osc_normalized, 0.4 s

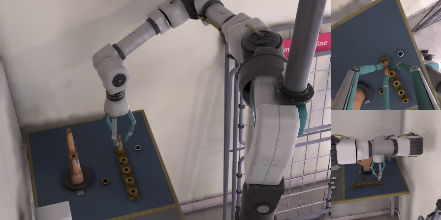R 444 -324 68, 0 0 -100, -81 59 0, 12, tips 0 -11 200, 10 6 200, -12 7 200. Base. Camera 202 904 1357, 5 -73 -68, -100 -7 0

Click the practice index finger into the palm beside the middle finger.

[0.016, 0.036, 0.186, -0.006, -0.006, 0.021, 1.00, 0.000, 0.034, -0.015, -0.048, -0.027, -0.022, 0.051, -0.027, -0.022, 0.000, 0.000, 0.000]
